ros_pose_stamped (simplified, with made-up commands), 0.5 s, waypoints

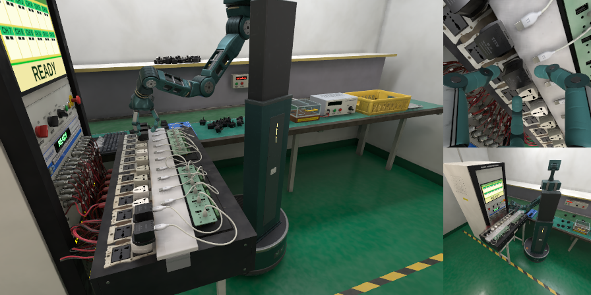R 158 522 194, 4 8 -100, -99 -10 -5, 59, tips 0 -38 153, 33 19 152, -33 19 152. Base. Camera -794 922 540, 68 -61 -41, -68 -74 -2
pose: {position: {x: 0.1579, y: 0.5218, z: 0.1939}, orientation: {x: -0.741, y: 0.670, z: 0.010, w: 0.042}}
gripper: {position: 0.0594}
thumb: {thumb_x: 0.0000, thumb_y: -0.0382, thumb_z: 0.1526}
index: {index_x: 0.0329, index_y: 0.0190, index_z: 0.1523}
middle: {middle_x: -0.0328, middle_y: 0.0189, middle_z: 0.1523}
base: {forward: 0.0000, left: 0.0000, turn_left: 0.000}

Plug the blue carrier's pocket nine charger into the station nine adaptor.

pose: {position: {x: 0.1974, y: 0.4909, z: 0.2241}, orientation: {x: -0.550, y: 0.789, z: 0.235, w: 0.140}}
gripper: {position: 0.0597}
thumb: {thumb_x: 0.0000, thumb_y: -0.0384, thumb_z: 0.1526}
index: {index_x: 0.0333, index_y: 0.0189, index_z: 0.1523}
middle: {middle_x: -0.0329, middle_y: 0.0193, middle_z: 0.1522}
base: {forward: 0.0001, left: 0.0000, turn_left: 0.000}
